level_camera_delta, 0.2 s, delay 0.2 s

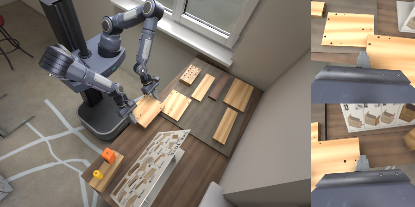R -42 903 443, 47 79 -40, -62 -2 -78, 0. L 91 905 615, 50 79 -35, -58 2 -81, 0. Base. Camera 970, 8 84 53, 100 -9 0

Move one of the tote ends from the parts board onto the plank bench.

R506499510502497498500 L492498492498503502500 B500484500
